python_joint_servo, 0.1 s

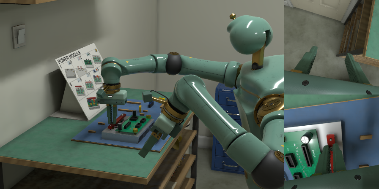R joints 114 25 -93 65 -121 112 -77, 661 -184 71, -1 1 -100, 99 -17 -1, 8. L joints 79 76 -31 126 -132 111 -4, 515 346 184, 53 -11 -84, -21 -98 0, 60. Torso joints 161. Camera 491 1568 702, 3 -96 -29, -100 -3 1
right.servo_j([1.989, 0.435, -1.626, 1.131, -2.111, 1.960, -1.347])
right.gripper.move(0.008)
left.servo_j([1.373, 1.331, -0.547, 2.195, -2.306, 1.932, -0.070])
left.gripper.move(0.060)
torso.move(0.161)

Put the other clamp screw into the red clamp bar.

right.servo_j([1.956, 0.435, -1.560, 1.121, -2.189, 2.013, -0.910])
right.gripper.move(0.000)
left.servo_j([1.379, 1.329, -0.548, 2.195, -2.308, 1.938, -0.072])
